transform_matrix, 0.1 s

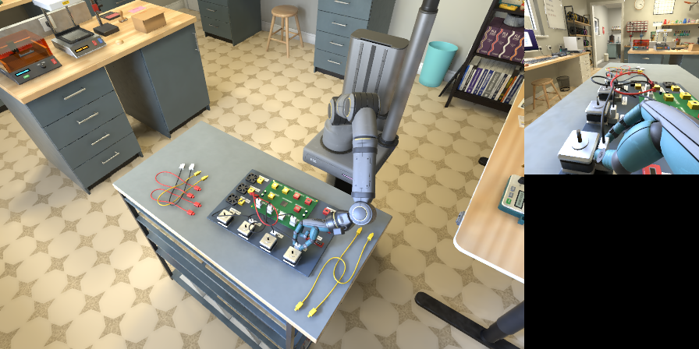R 574 148 903, 70 -10 -70, -13 -99 1, 5, tips 14 27 104, 13 51 105, 6 38 52. Base. Camera 1006 405 1758, -51 -45 -73, -62 78 -5
matrix: 0.699 -0.126 0.704 0.574 -0.078 -0.992 -0.099 0.148 0.711 0.014 -0.703 0.903; gripper: 0.005; thumb: 0.014 0.027 0.104; index: 0.013 0.051 0.105; middle: 0.006 0.038 0.052
base: 0.000 0.000 0.000

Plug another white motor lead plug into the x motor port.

matrix: 0.706 -0.108 0.700 0.574 -0.053 -0.994 -0.100 0.148 0.706 0.034 -0.707 0.897; gripper: 0.000; thumb: 0.013 0.049 0.094; index: 0.018 0.027 0.095
